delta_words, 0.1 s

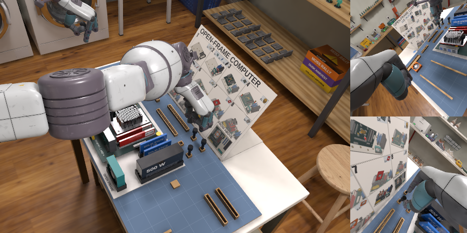R 139 826 705, -1 100 0, 72 1 -70, 15, tips 21 33 153, 23 83 155, 9 54 93. L -287 743 1039, 0 100 1, -100 0 -9, 0, tips 30 -54 100, 26 -60 154, 8 -54 93. Camera 926, 6 75 66, 100 -8 0

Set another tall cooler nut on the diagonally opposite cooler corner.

R down 5 tipaway 0 open 1t500500500i500500500m500500500 L right 0t501500501i500500500m500500501
